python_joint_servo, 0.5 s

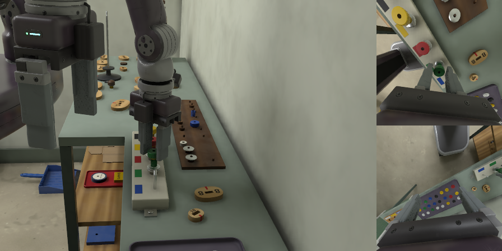R joints 5 -6 21 113 0 52 -5, 353 -216 264, 0 0 -100, 0 100 0, 94. L joints -18 18 36 104 0 22 -95, 376 87 80, -1 0 -100, 92 -39 -1, 33. Torso joints 682. Base. Camera 572 -602 442, -17 91 -39, 98 20 5
right.servo_j([0.091, -0.099, 0.361, 1.972, 0.000, 0.908, -0.091])
right.gripper.move(0.094)
left.servo_j([-0.311, 0.318, 0.622, 1.816, -0.002, 0.392, -1.656])
left.gripper.move(0.033)
torso.move(0.682)
base.move(0.000, 0.000, 0.000)

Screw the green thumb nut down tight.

left.servo_j([-0.308, 0.319, 0.620, 1.815, 0.005, 0.395, -0.538])
left.gripper.move(0.032)
